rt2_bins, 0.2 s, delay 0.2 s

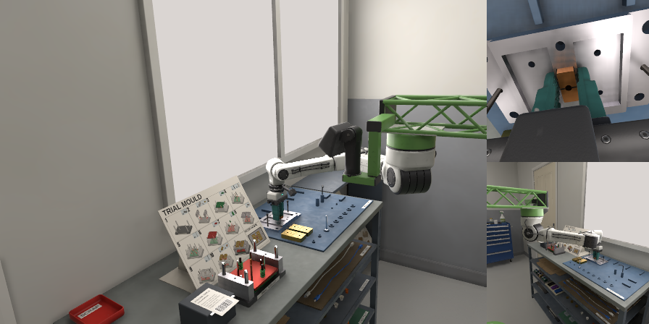R 884 -92 36, 0 -1 -100, 0 -100 1, 25. Base. Camera 59 1229 717, 58 -77 -26, -81 -59 -6

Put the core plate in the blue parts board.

0 128 128 126 128 128 128 147 128 128 128
